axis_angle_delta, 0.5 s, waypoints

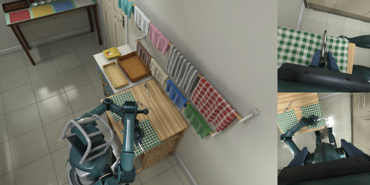R 286 -36 522, 0 0 -100, 0 -100 0, 110. L 389 17 25, -1 -42 -91, -100 3 -1, 24. Base. Camera 72 -460 1510, 30 50 -81, 88 -48 3

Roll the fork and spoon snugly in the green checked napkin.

right position: 0.0 0.0 0.0
left position: -0.1 0.3 2.1; gripper: 2.7
base: 0.0 0.0 0.0
